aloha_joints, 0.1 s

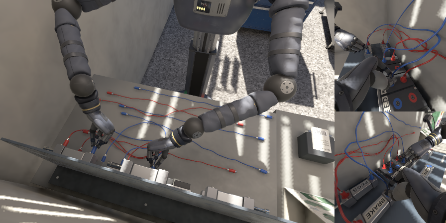R joints 69 58 -86 92 76 -35 -84, 627 -300 194, 75 -24 -62, -7 90 -43, 0, tips 19 36 125, 17 54 126, 6 45 63, -10 42 56, -22 42 51. L joints 56 12 -85 69 39 -18 -39, 631 -91 114, 76 -9 -65, 11 99 -1, 0, tips 18 -36 125, 16 -53 126, 6 -45 62, -10 -43 56, -22 -42 51. Torso joints 864. Base. Camera 780 11 848, -46 -13 -88, -24 97 -1
[0.979, 0.215, -1.486, 1.201, 0.677, -0.319, -0.672, 0.00, 0.018, -0.036, 0.125, 0.016, -0.053, 0.126, 0.006, -0.045, 0.062, -0.010, -0.043, 0.056, -0.022, -0.042, 0.051, 1.197, 1.018, -1.503, 1.602, 1.323, -0.617, -1.468, 0.00, 0.019, 0.036, 0.125, 0.017, 0.054, 0.126, 0.006, 0.045, 0.063, -0.010, 0.042, 0.056, -0.022, 0.042, 0.051, 0.864, 0.000, 0.000, 0.000]

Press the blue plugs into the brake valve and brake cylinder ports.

[1.138, 0.177, -1.748, 1.060, 0.998, -0.125, -0.773, 0.00, 0.016, -0.046, 0.122, 0.018, -0.043, 0.122, 0.006, -0.045, 0.062, -0.011, -0.044, 0.055, -0.021, -0.042, 0.051, 1.210, 0.993, -1.491, 1.536, 1.434, -0.635, -1.604, 0.00, 0.016, 0.046, 0.122, 0.018, 0.042, 0.122, 0.006, 0.045, 0.063, -0.010, 0.042, 0.056, -0.022, 0.041, 0.051, 0.864, 0.000, 0.000, 0.000]
